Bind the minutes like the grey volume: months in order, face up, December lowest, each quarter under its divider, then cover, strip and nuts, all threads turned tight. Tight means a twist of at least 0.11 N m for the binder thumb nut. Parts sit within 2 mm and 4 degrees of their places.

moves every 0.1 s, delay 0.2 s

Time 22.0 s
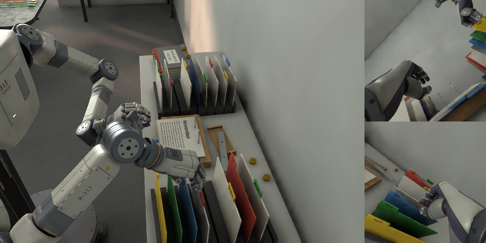C541 R499654373517598503597482515010t515534624i521559626m504559625r488560621l472562609e408649323 L468672453598518508481597515012t515467624i521440625m504440625r488440622l473438609e416677536

L536463527496498515500t501486495i500506497m500504498e509469519
L536468532496498516500t499502501i500498501m500500501e505468523
L535474535496498516500t499507502e500469525
L536479539496497516500m500498501e497469524
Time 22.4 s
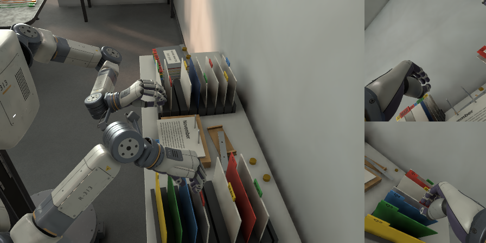C541 R499654372517598503597482515010t515534624i521559626m504559625r488560621l472562609e408649323 L482656461592538509462592510001t516459622i521445624m504442625r488440622l473438609e421665543

L536483541496497516500e495470523
L536486543496497516500e493471522
L536488543496498516500e493473519
L537491543496498517500e495475514
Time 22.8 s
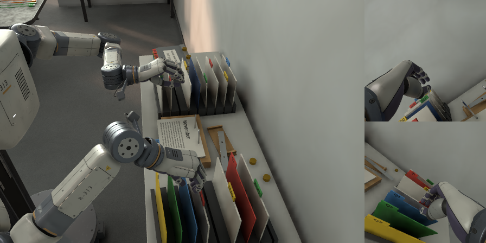C541 R499654373517598503597482515010t515534624i521559626m504559625r488560621l472562609e408649323 L496648476581557510442581504009t515465624i521441626m504441625r488440622l473438609e421653553

L537493542496497517500e498478510
L538495542496497517500
L540498542496497517500
L541501540495498518500
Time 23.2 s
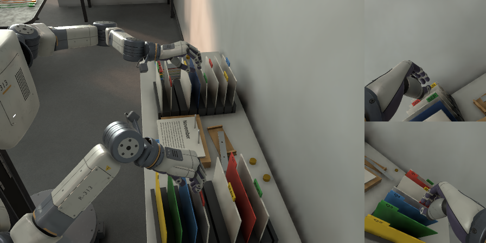C541 R499654373517598503597482515010t515534624i521559626m504559625r488560621l472562609e408649323 L511644493565575509425566498010t515466624i521441626m504441625r488440622l473438609e419643559

L541504539495497518500
L542506538496497518500
L542509537497497517500
L540511536497498516500
